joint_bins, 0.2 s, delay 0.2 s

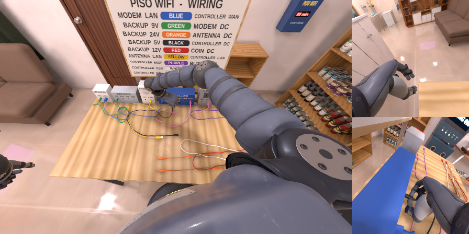R joints 84 13 -121 54 -92 94 -9, 596 -242 38, 14 -9 -99, -57 -82 -1, 1, tips 18 34 106, 19 56 108, 7 45 62, -11 43 56, -22 42 51. L joints 91 81 -107 130 -139 93 -35, 444 420 174, 35 -4 -93, -11 -99 0, 22, tips 14 -28 124, 23 -65 125, 7 -66 125, -10 -40 66, -22 -39 59. Torso joints 723. Base. Head -26 54. Camera 115 -31 624, 52 -25 -81, -44 -90 0

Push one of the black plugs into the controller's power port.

128 128 128 128 128 128 128 0 128 130 127 128 126 127 128 128 128 128 128 128 128 128 128 128 128 128 128 128 128 128 60 128 128 128 128 128 128 128 128 128 128 128 128 128 128 128 128 128 128 128 128 128
